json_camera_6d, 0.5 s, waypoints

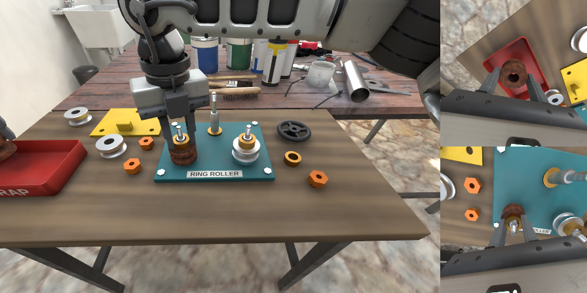R -77 -15 353, 0 73 68, 92 -27 29, 31. L -423 -9 321, 0 73 68, 68 -50 53, 56. Base. Head 0 43. Camera 1099, 0 -73 -68
{"right": {"position": [-0.077, -0.015, 0.353], "rotation": [-0.394, -0.627, 0.672, 0.919, -0.270, 0.287], "gripper": 0.031}, "left": {"position": [-0.423, -0.009, 0.321], "rotation": [-0.731, -0.466, 0.499, 0.683, -0.501, 0.532], "gripper": 0.056}, "base": [0.000, 0.000, 0.000], "head": [-0.001, 0.752]}

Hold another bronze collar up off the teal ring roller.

{"right": {"position": [-0.075, -0.048, 0.322], "rotation": [-0.395, -0.628, 0.671, 0.919, -0.271, 0.288], "gripper": 0.000}, "left": {"position": [-0.424, 0.004, 0.329], "rotation": [-0.730, -0.467, 0.499, 0.683, -0.501, 0.531], "gripper": 0.046}, "base": [0.000, 0.000, 0.000], "head": [-0.001, 0.751]}
